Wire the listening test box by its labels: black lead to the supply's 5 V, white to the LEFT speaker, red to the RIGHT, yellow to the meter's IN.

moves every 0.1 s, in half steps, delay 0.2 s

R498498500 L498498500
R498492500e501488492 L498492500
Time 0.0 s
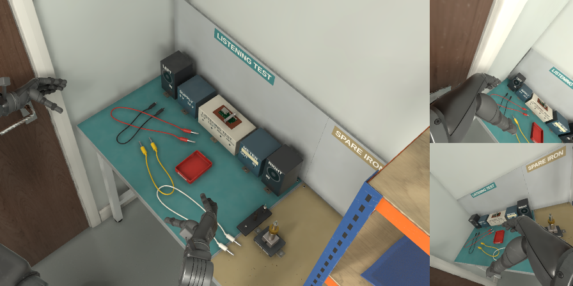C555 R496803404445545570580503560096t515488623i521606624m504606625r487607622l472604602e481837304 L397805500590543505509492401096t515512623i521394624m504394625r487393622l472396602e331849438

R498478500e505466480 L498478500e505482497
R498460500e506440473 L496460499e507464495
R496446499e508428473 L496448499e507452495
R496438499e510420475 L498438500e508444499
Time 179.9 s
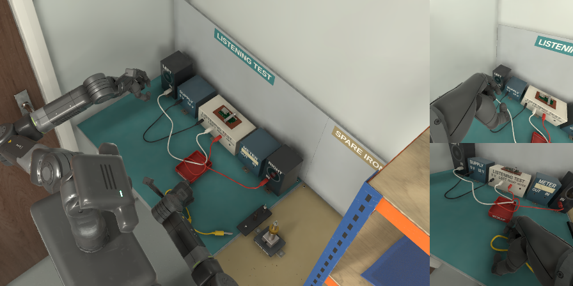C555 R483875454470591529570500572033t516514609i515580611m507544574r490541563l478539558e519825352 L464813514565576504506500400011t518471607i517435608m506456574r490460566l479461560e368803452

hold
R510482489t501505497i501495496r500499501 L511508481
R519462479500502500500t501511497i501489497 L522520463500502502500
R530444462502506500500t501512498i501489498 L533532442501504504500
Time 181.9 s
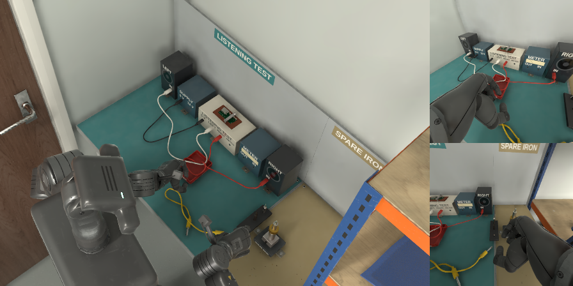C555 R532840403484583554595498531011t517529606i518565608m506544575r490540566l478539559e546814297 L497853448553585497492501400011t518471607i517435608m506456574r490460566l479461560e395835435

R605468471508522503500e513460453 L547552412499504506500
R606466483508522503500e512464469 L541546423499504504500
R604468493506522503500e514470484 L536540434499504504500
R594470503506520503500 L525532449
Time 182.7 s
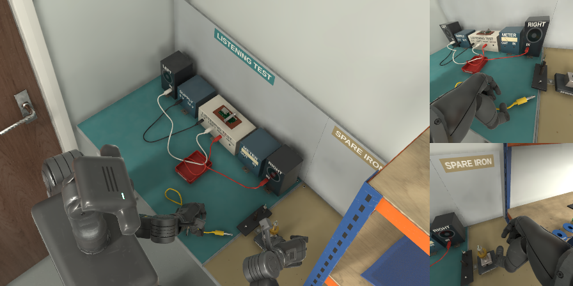C555 R568829397496577563600500507011t517529606i518565608m506544575r490540566l478539559e550804287 L510868423548587494488500401011t518471607i517435608m506456574r490460566l479461560e408843419

hold
hold
hold
hold
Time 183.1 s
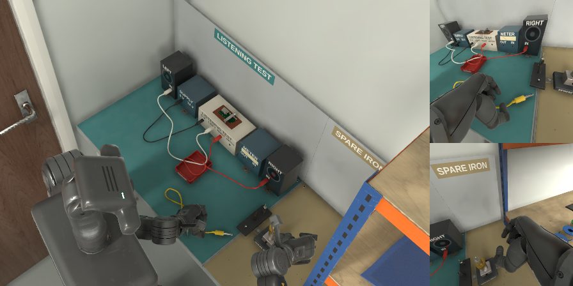C555 R573827398498577564600500503011t517529606i518565608m506544575r490540566l478539559e551803288 L511869423548588494487500401011t518471607i517435608m506456574r490460566l479461560e409843418

hold
R497500504 L495500503
hold
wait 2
L510504501500500502500
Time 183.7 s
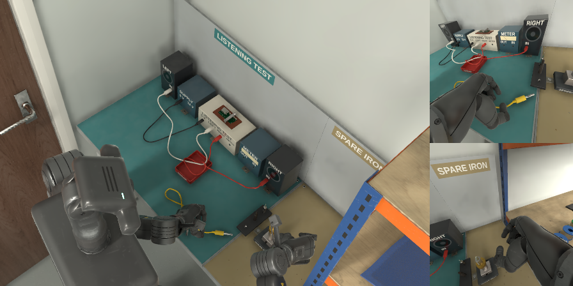C555 R572827399498577564600500503011t517529606i518565608m506544575r490540566l478539559e551803289 L510869423548588494487500401011t518471607i517435608m506456574r490460566l479461560e408843418

L522510499501500504500
R500498502 L535518497501498508500
L539522494501498508500e555508500
L539524494501498508500e554504516
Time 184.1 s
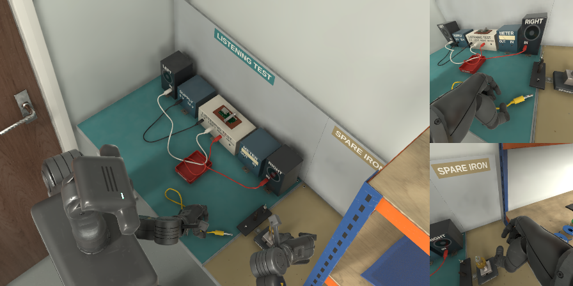C555 R572827398498577564600500503011t517529606i518565608m506544575r490540566l478539559e551803289 L513870423546589495487501401011t518471607i517435608m506456574r490460566l479461560e410844418

L533526497501500506500e544502514
L524524499499500504500e530500504
L514522498
L508516499500500502500
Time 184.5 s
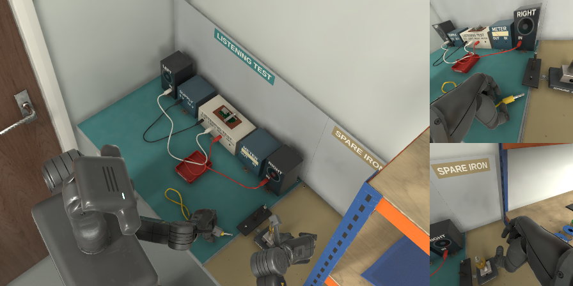C555 R573827399498577564600500503011t517529606i518565608m506544575r490540566l478539559e551803289 L520875422541591496488501401011t518471607i517435608m506456574r490460566l479461560e420845419

L504512501
L502504502
hold
hold
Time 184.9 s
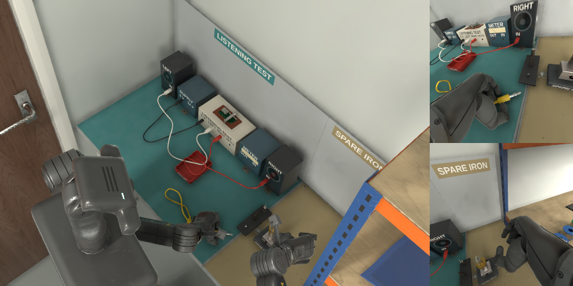C555 R572827399498577564600500503011t517529606i518565608m506544575r490540566l478539559e551803289 L522879421540591495488500401011t518471607i517435608m506456574r490460566l479461560e423845418

Lt500495500i501505500
hold
Li501505500
Li500505500
Li500505500
L500502502t500500498i500503498
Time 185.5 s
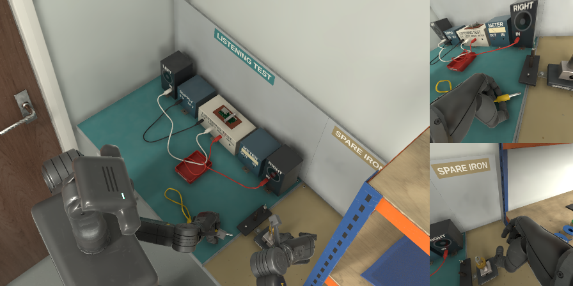C555 R572827399498577564600500503011t517529606i518565608m506544575r490540566l478539559e551803289 L522879421540591495488500401004t518467607i518440608m506456574r490460566l479461560e423845418

Lt501490494i502510493m500500498r500500498l501499498
Lt502482489i504516488m500500497r500500497
L498500500t501484491i503514491m500500497l501500497
L498500500t501487494i502512495m500500497r500500497l501500497
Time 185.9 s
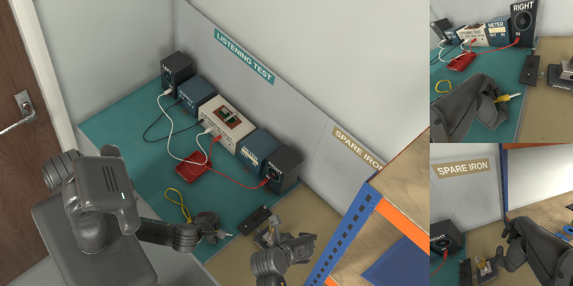C555 R572827399498577564600500503011t517529606i518565608m506544575r490540566l478539559e551803289 L522879422540591495488500401003t518467605i519442607m507456573r490460565l479461559e423845418

L500502500t500492497i501509497m500500497r500500497
Lm500500497l500500498
L500504502t500489495i502511495m500500497r500500497l500500498
Lt501487493i503513493m500500497l500500498
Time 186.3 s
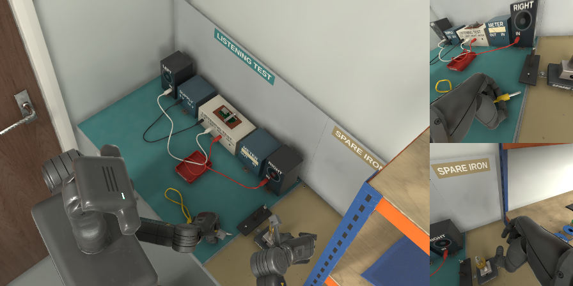C555 R572827399498577564600500503011t517529606i518565608m506544575r490540566l478539559e551803289 L521879422540591496488500401001t518465605i519443607m507456569r490460561l479461556e423845418

Lt501484491i503515491m500500497r500499497l500499498
Lt502482490i504516490m500500497l500499498
Lt502480488i504518488
Li504519488m500499498r500499499l500499499
Ll500499499
L500496502
L501480504496498497500r499499499l500499499
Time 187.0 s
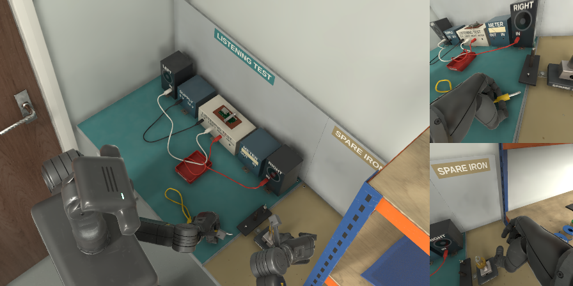C555 R572827398498576564600500503011t517529606i518565608m506544575r490540566l478539559e551803289 L521879422541591495488500401001t518465605i519443607m507455563r490459557l478459552e423845418

L503462510493496495500e505496519
L505446523488494488500t501483490i503516490m500500499e504492541
L509442536482492481500t501488493i502512493m500499498r500499498l500499499e500492544
L513444548475488476500t500491495i501508495e492494531
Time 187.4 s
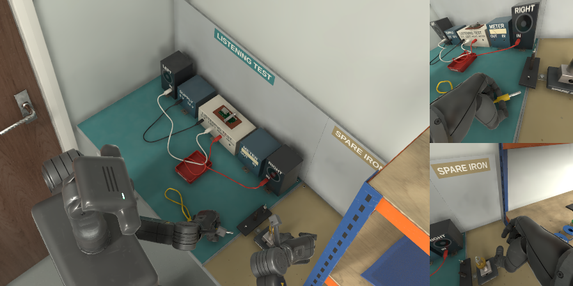C555 R572827399498577564600500503011t517529606i518565608m506544575r490540566l478539559e551803289 L522876422542591494489498401001t518465606i519443607m507455563r490458556l478458551e423845419

L516450555473486474500t501491495m499500500r500499499e491496523
L521458566473482476500m500501501l501501500
L524470570474478482500
L527482577475472488500
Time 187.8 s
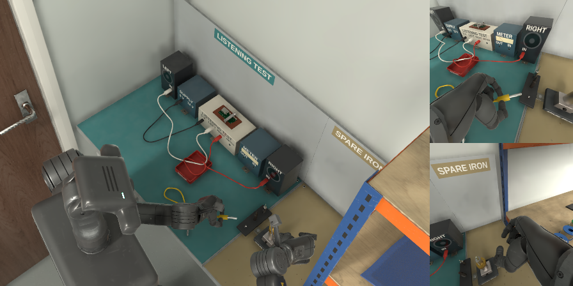C555 R572827399498577564600500503011t517529606i518565608m506544575r490540566l478539559e551803289 L525865430555582485495485401002t517465606i519443607m506454561r490457555l478457550e422843426

L529494577477468493500
L531502577478466499500e553492514
L528508571481464505500e556484532
L527514566482464510500e561480541
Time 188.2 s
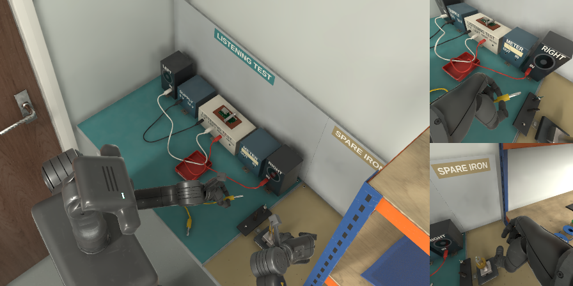C555 R572827399498577564600500503011t517529606i518565608m506544575r490540566l478539559e551803289 L531861444565574482510468406002t518466606i518443607m507455562r490457555l478458550e427843428

L524520558484466514500e561478541
L521522553486466516500e564478531
L519522547485468518500t501490495i502510495r500500501l500500501e565474527
L517524537487472518500t501491495e559472525
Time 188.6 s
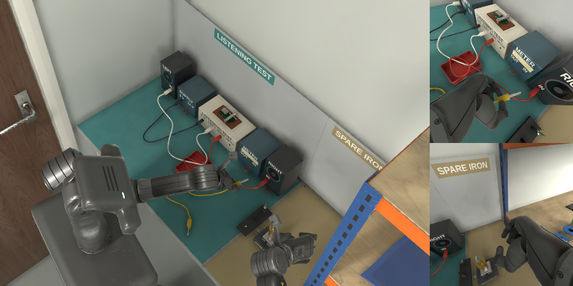C555 R573827399498577564600500503011t517529606i518565608m506544575r490540566l478539559e551803289 L537864459564576489536458417002t518466606i518443607m507455562r490457555l478458550e441838436

L514520530490478517500t501490495e549470527
L509516523492482513500t501491495i502509495e539474524
L505512519494486511500e530480518
L501506510497492506500t501490495i502511495e517490510
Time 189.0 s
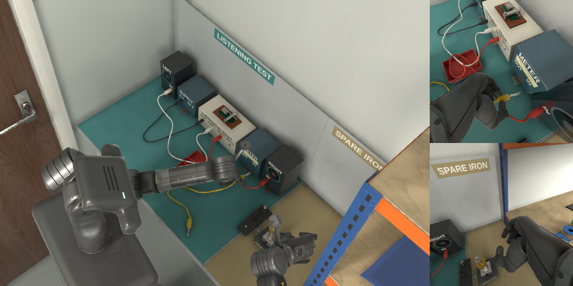C555 R573827399498577564600500503011t517529606i518565608m506544575r490540566l478539559e551803289 L540869466556582494555457429002t518466606i519443607m507455562r490457556l478458551e452833441

hold
hold
hold
hold
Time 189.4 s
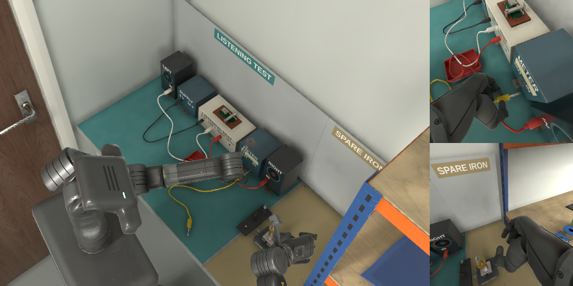C555 R573827399498577564600500503011t517529606i518565608m506544575r490540566l478539559e551803289 L541871468554584495561457433002t518466606i519443608m507455562r490457556l478458551e454832442

hold
hold
hold
L496498497
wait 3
L498496502
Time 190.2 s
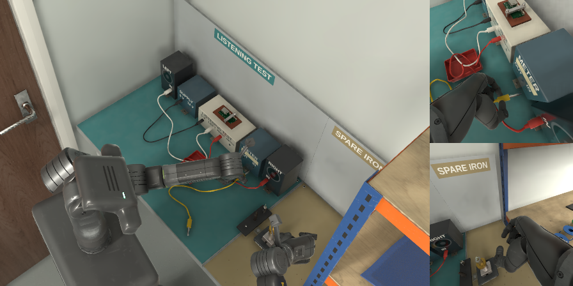C555 R573827399498577564600500503011t517529606i518565608m506544575r490540566l478539559e551803289 L540871468554584495560457433002t518466606i519443608m507455562r490457556l478458551e453832442

L502494502500494502500
L503494505498490502500
L507494505498488502500
L507494505498488502500
L507494505
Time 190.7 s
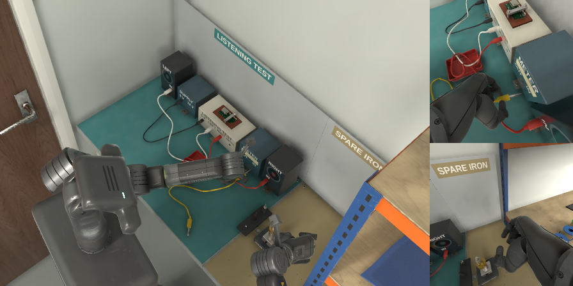C555 R573827399498577564600500503011t517529606i518565608m506544575r490540566l478539559e551803289 L541870468553585496563458435002t518466606i519443608m507455562r490457556l478458551e455831441

L505496507
L507496509
L509496509
L509498509
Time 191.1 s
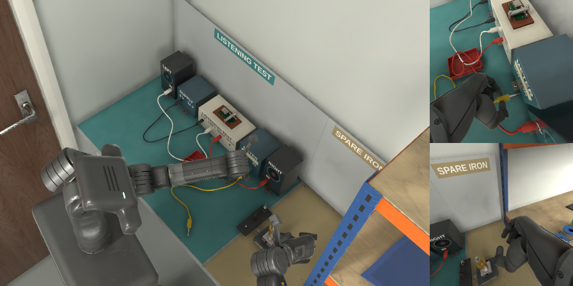C555 R573827399498577564600500503011t517529606i518565608m506544575r490540566l478539559e551803289 L543870470552585498567458439002t518466606i519443608m507455562r490457556l478458551e458830441

L507498509
L505498507
hold
hold
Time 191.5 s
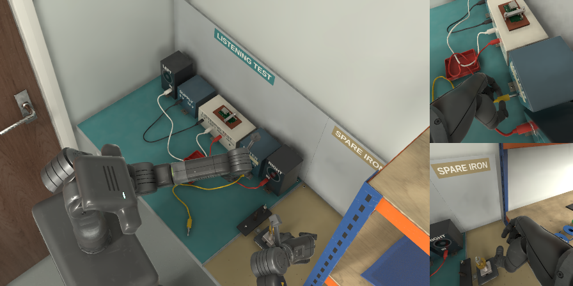C555 R573827399498577564600500503011t517529606i518565608m506544575r490540566l478539559e551803289 L544870471552585498567458439002t518466606i519443608m507455562r490457556l478458551e460829441

hold
L510496512
L523496522
L527492524t502488494i502512494
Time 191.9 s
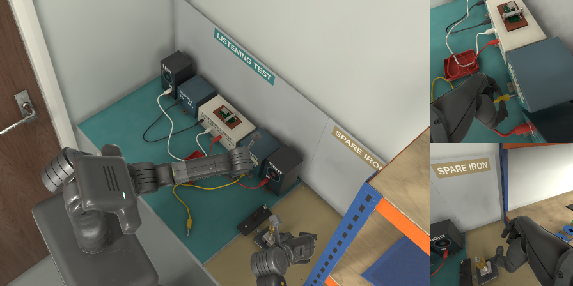C555 R573827399498577564600500503011t517529606i518565608m506544575r490540566l478539559e551803289 L545870472552585498567458439002t518466606i519443608m507455562r490457556l478458551e460829442

L521492521t502486492i502514492
L519492521t504484492i501516490
L519490521t506482491i500519487
L518492519t507481489i503520486
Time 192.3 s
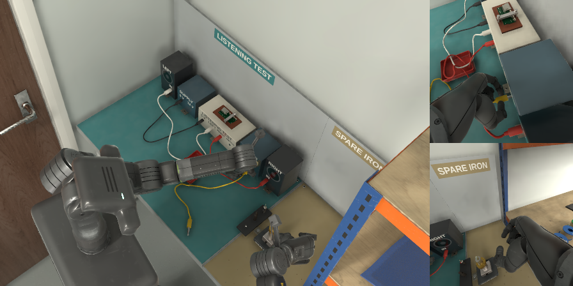C555 R572827398498576564600500503011t517529606i518565608m506544575r490540566l478539559e551803289 L548870474552586498567458439001t514465605i522443609m507455562r490457556l478458551e464826442

Lt507479487i503522484
Li504521484
L505492507
hold
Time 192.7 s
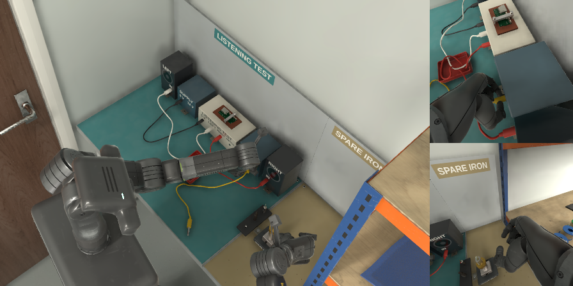C555 R572827399498577564600500503011t517529606i518565608m506544575r490540566l478539559e551803289 L550869476552585498567458439000t513465605i519443608m507455562r490457556l478458551e466824442

L503492505
L500494502
L496496497
L493498495
L493498493
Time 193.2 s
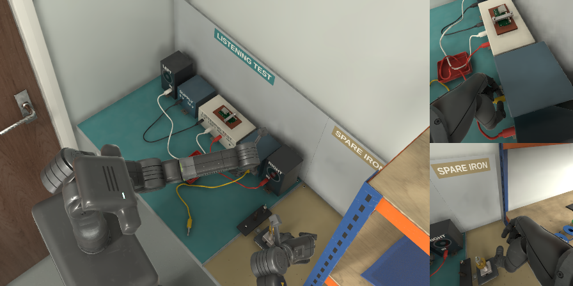C555 R573827399498577564600500503011t517529606i518565608m506544575r490540566l478539559e551803289 L550869476552585498567458439000t513464605i519443608m507455562r490457556l478458551e466825442

Lt506480488i504520486
Lt505480487
Lt505479486i504521484
hold
Lt504483490i503517489
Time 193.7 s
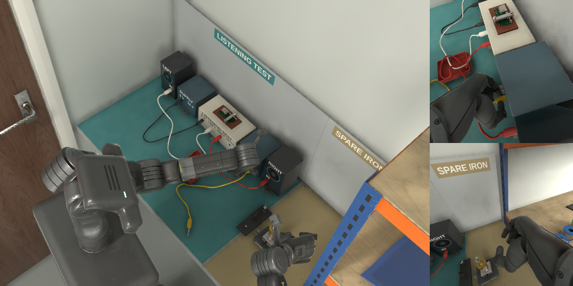C555 R573827399498577564600500503011t517529606i518565608m506544575r490540566l478539559e551803289 L550869476553585498567457439001t514465606i519443608m507455562r490457556l478458551e465825442

Lt501494497i501506497
L496498497t500501500i499500500
Lt500502500i499499500
Lt500502500i500499499
Lt500503500i500498499
Lt500506501i500494499m500501502r500501501l500501501
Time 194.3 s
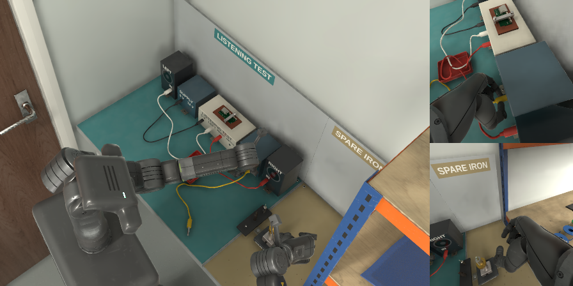C555 R572827399498577564600500503011t517529606i518565608m506544575r490540566l478539559e551803289 L550869476552585498567458439004t514467606i518441609m507455562r490457556l478458551e465825442

L498498500t502506500i499493499m500501506r500500503l500500503
Lt502502500i499495500m500500507r500501504l500501503
L492486497t502499500i499499500m500499507r500503505l501502506
L483468492500502498500m500500506r500502506l501501503
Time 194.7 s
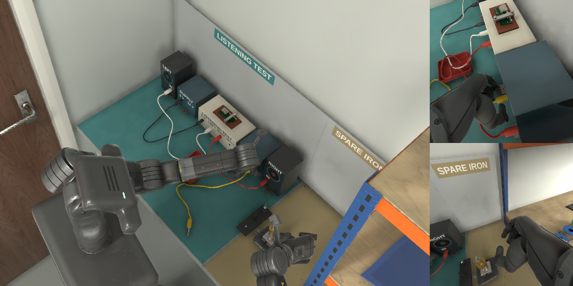C555 R573827399498577564600500503011t517529606i518565608m506544575r490540566l478539559e551803289 L549869475552585498567458439012t515473606i518435608m507456566r490457558l478459553e465825442

L476446486503512494500t501499500i500501500r500500504l501500503e467508521
L474424486506524489500t501500500m500501503r500499503l500500502e450506537
L477410491510536483500r500500502e443502544
L482402495511546477500e439500544
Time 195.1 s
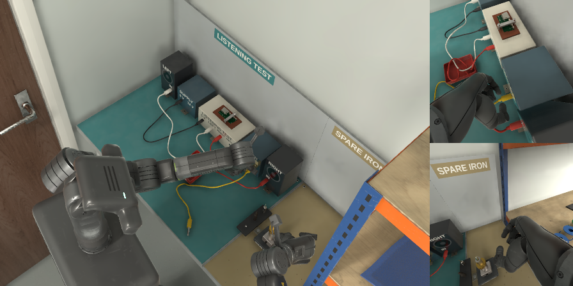C555 R573827399498577564600500503011t517529606i518565608m506544575r490540566l478539559e551803289 L547862473554584497563457435011t517471606i517435608m507456573r490459564l478460557e462827443

L486404498514552474500l501500501e437496544
L486404498514554474500e437492546
L481410493514554474500l501501501e435490543
L472420486511556477500e431488543
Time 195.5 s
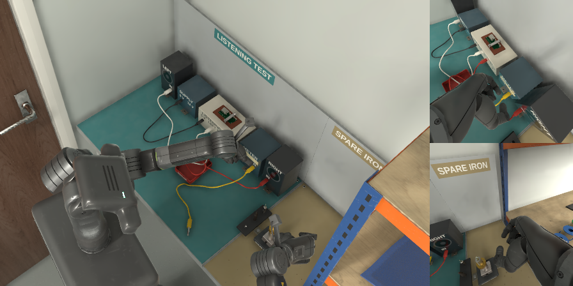C555 R573827399498577564600500503011t517529606i518565608m506544575r490540566l478539559e551803289 L544844472564576485533456416011t517471606i517435608m507457574r490459566l478460559e450827452

L459434476513558480500
L446446468512558484500
L434460456512558488500
L421476446513558492500
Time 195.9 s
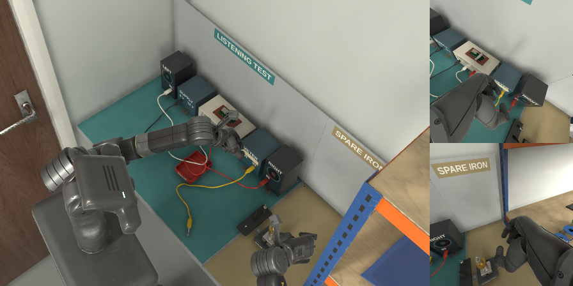C555 R573827399498577564600500503011t517529606i518565608m506544575r490540566l478539559e551803289 L538829468565568467493462408011t517471606i517435608m507457574r490460566l479461560e437824460

L412490439513560496500
L410498437512560498500
L414508439512560498500
L421520442513560496500
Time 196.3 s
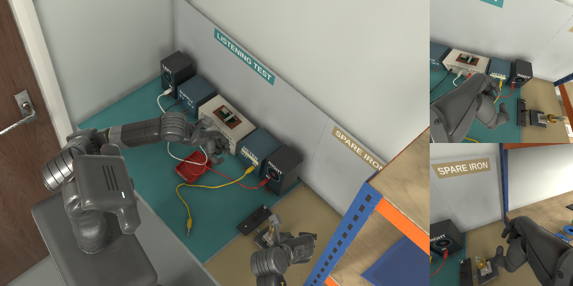C555 R572827399498577564600500503011t517529606i518565608m506544575r490540566l478539559e551803289 L522825457551569449456471415011t517471606i517435608m507457574r490460566l479461560e418821465

L434536452513560494500
L447550460513560492500
L460566470511560492500
L473580478510560489500
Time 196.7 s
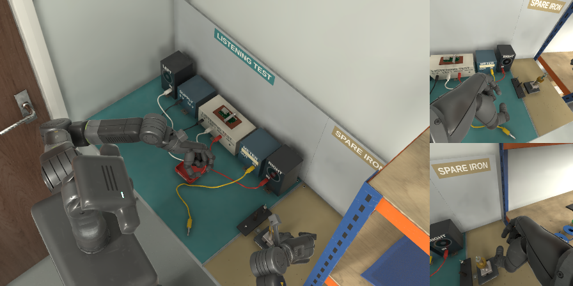C555 R572827399498577564600500503011t517529606i518565608m506544575r490540566l478539559e551803289 L507830446531573439424480438011t517471606i517435608m507457574r490460566l479461560e399813467

L482594485510560487500
L491604491510560485500
L497604493510556487500
L499592494510550487500
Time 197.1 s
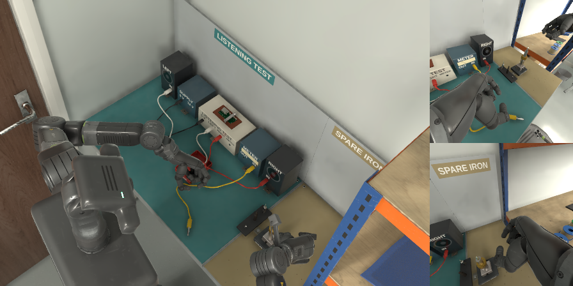C555 R572827399498577564600500503011t517529606i518565608m506544575r490540566l478539559e551803289 L501847442511576436405490472011t517471606i517435608m507457574r490460566l479461560e393810467

L499574494508542489500
L497560495505534491500
L499540496505522495500
hold
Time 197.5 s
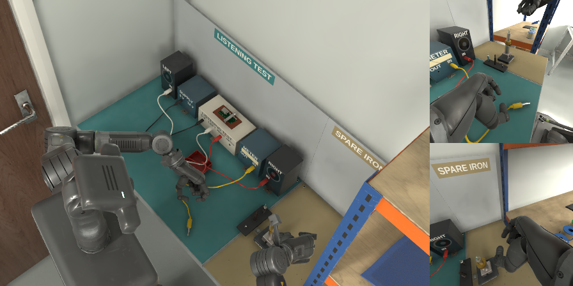C555 R572827399498577564600500503011t517529606i518565608m506544575r490540566l478539559e551803289 L500864441497579438400498503011t517471606i517435608m507457574r490460566l479461560e400817464

hold
hold
L497506490504500499500
L497512477510500499500
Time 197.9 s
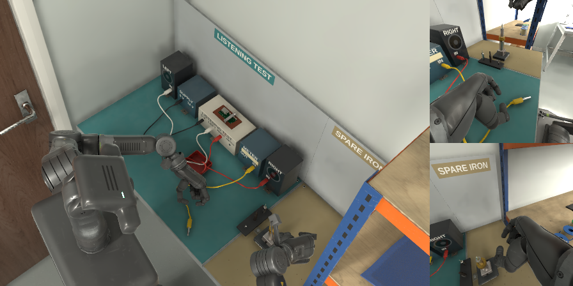C555 R572827399498577564600500503011t517529606i518565608m506544575r490540566l478539559e551803289 L500868441494580440400500510011t517471606i517435608m507457574r490460566l479461560e403819463

L495520465514500498500
L495522461518500499500
L495526461516500498500
L497526465512500498500
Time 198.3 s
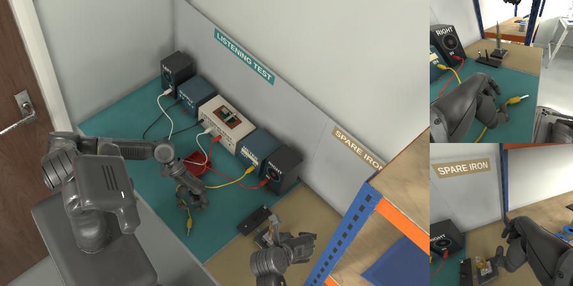C555 R572827399498577564600500503011t517529606i518565608m506544575r490540566l478539559e551803289 L499871436495584446400500510011t517471606i517435608m507457574r490460566l479461560e402820462

L497524475508500497500
L498522484
L499516492504500501500
L499512494
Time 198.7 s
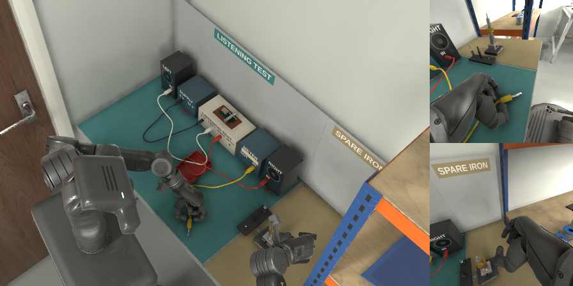C555 R572827399498577564600500503011t517529606i518565608m506544575r490540566l478539559e551803289 L498877431495588453401500510011t517471606i517435608m507457574r490460566l479461560e400822459

hold
L500502498
hold
hold
